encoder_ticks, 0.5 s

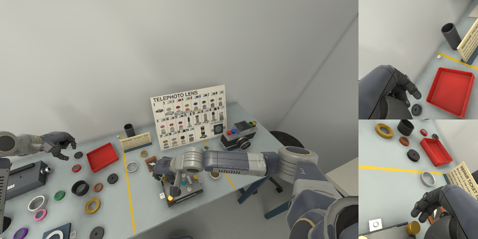R joints 35 58 -107 103 45 -48 16, 382 27 74, 0 0 -100, 46 89 0, 31, tips 15 24 124, 24 70 125, 6 69 125, -10 41 66, -22 39 60. L joints 77 47 -58 96 54 -82 -13, 483 398 192, 0 0 -100, -99 17 0, 21, tips 15 -22 125, 15 -72 126, 6 -44 74, -10 -40 66, -21 -39 60. Torso joints 689. Base. Camera 114 -8 702, 70 -8 -71, -11 -99 0
2449,2710,834,3224,2561,1507,2236,31,15,24,124,24,70,125,6,69,125,-10,41,66,-22,39,60,2924,2586,1393,3145,2660,1117,1897,21,15,-22,125,15,-72,126,6,-44,74,-10,-40,66,-21,-39,60,689,0,0,2048

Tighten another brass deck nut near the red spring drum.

2448,2709,834,3222,2561,1508,2235,21,15,29,124,24,63,125,6,64,125,-10,41,66,-21,39,59,2924,2586,1393,3145,2660,1117,1897,21,15,-22,124,15,-72,126,6,-43,74,-10,-40,66,-21,-39,60,689,0,0,2048
